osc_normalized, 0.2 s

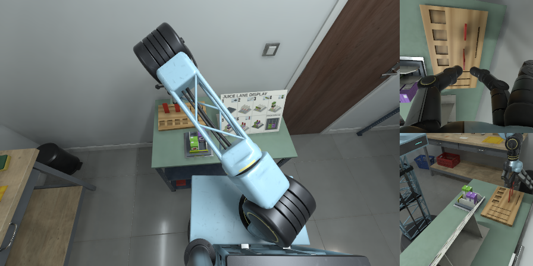R 770 371 181, 11 1 -99, 99 12 11, 15, tips 0 -21 176, 30 122 159, 0 18 178, -30 125 156. Base. Camera 6 205 1070, 49 0 -87, 1 -100 0

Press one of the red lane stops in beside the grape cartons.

[0.000, 0.000, 0.000, 0.000, 0.000, 0.000, 0.79, 0.000, 0.000, 0.000, 0.000, 0.000, 0.000, 0.000, 0.000, 0.000, 0.000, 0.000, 0.000, 0.000, 0.000, 0.000]
